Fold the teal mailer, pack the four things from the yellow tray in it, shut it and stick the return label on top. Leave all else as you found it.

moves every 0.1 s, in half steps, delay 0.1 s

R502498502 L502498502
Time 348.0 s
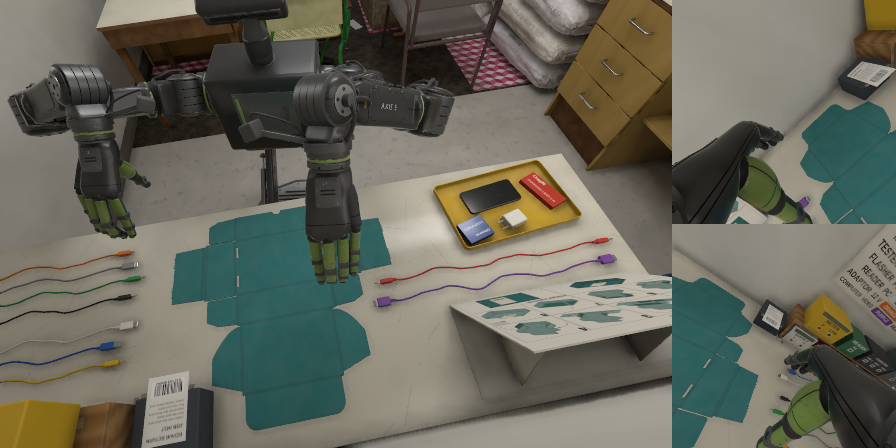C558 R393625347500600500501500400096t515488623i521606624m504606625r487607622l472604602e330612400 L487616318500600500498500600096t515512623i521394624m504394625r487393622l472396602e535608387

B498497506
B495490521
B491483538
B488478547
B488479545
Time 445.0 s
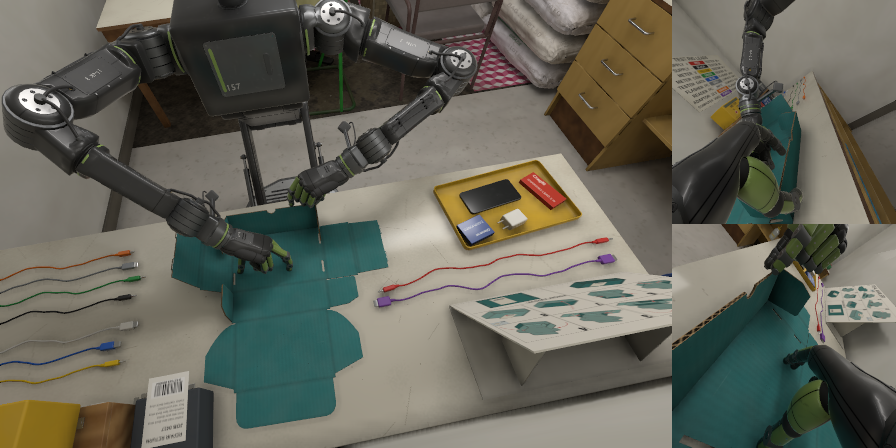C558 R445680338506596473599497511096t515487623i523605624m506606625r491540566l479539559e362590369 L466667375460590482582544536024t516481623i516426624m506457572r490460564l479461558e561627439

L478498446t500498501i500502499m500500498r500499498l500500499
Rt504510503 L495498451t499508500i499493499m499500501r500500501l500500501e485500465
L502496465t501510497i500491499r500500501l500500501e491498479
L504494480500500500500t500513496
Lt500509496m500500501
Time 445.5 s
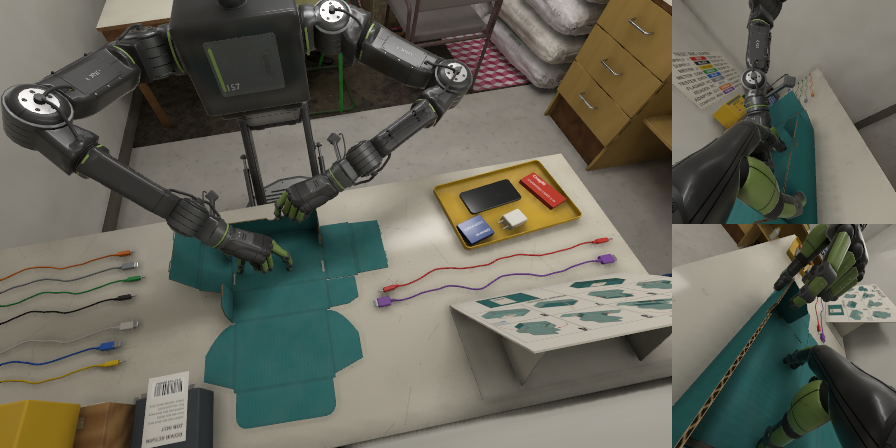C558 R445680338506596473599497511096t515487623i524605624m506606625r491540566l479539559e363590369 L463667365460590482582544537045t518495622i515412623m506457574r490460566l479461559e557627431

Lt496505497
L501500496t494501498
Lt494499499
L499500502t497498500
L499502512t496496500
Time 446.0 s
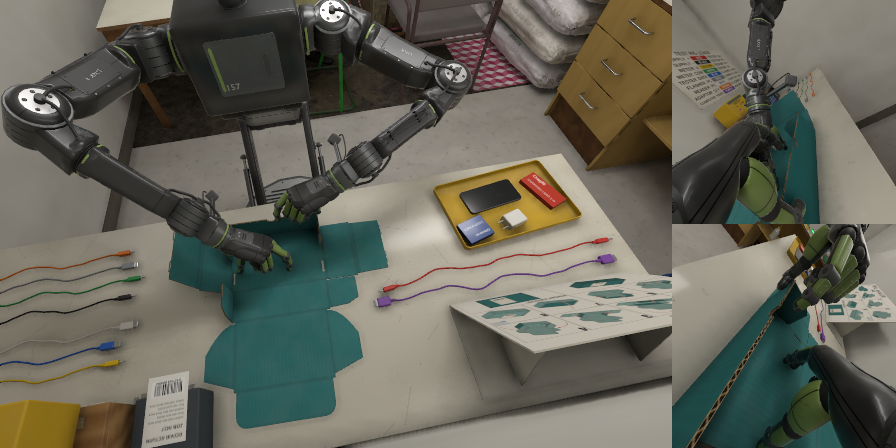C558 R445680338506596473599497511096t515487623i524605624m506606625r491540566l479539559e363590369 L463667365460590482582544537048t515498619i515412622m506457574r490460566l479461559e557627431

L509504521t497494500
L530506527t498496501
L555502520501500496500t502495497i500505492
Rt504511503m501500500 L575496498506496487500t503495491
L582494467509494484500t502496492i500507490
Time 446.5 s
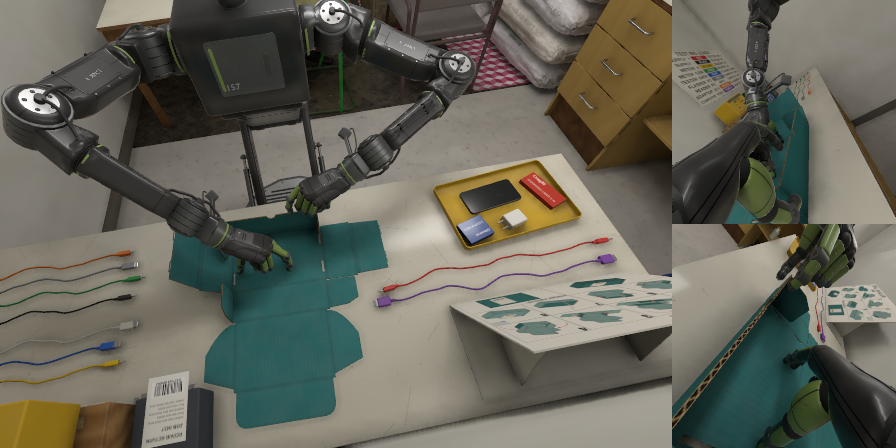C558 R445680338506596473599497511096t515487623i524605624m506606625r491540566l479539559e363590369 L474667369465592482583540538037t514489616i516417616m506457574r490460566l479461559e562625440

L573496442508498486500t501497493i500504493
L559500423508502488500t501496495i500504494e485498456
L546502411505504491500t500494498i500504500m500500499r500500499e476502439
L537506405505504491500t500498498i500501498m501500500r500501500e468504431
L534512404506498487500t500496499i500504498m500500499r500500499l500500499e461500425
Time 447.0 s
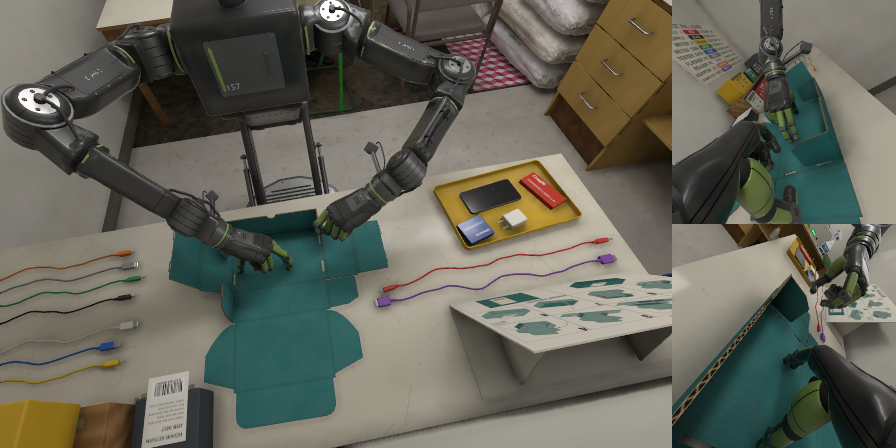C558 R445680338505596473599497511096t515487623i524605624m507606625r491540566l479539559e363590369 L490668349474596488587528539028t515483608i516423610m506457574r490460566l479461559e557625428

L529520404506492485500t500501499i500499498m500500501r500500501l501500500e457496425
L524530407507488483500t501496498i501503498m500500499r500500499l500500499
L518544416506486485500t501502500i500498500m500500501r500500501l500500501
L509560430505490489500
L502564451502494494500t500503500
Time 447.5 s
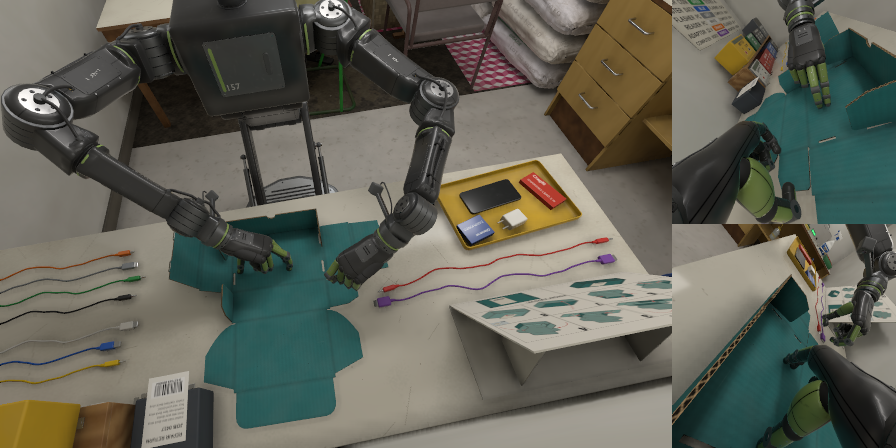C558 R445680338505596474599497511096t515487623i524605624m507606625r491540566l479539559e363590369 L497678326487599493586515548027t516483607i516423607m506457574r490460566l478461560e542626409

Rt504512503 L498548477
L500524494
L500508500
L500502500
hold
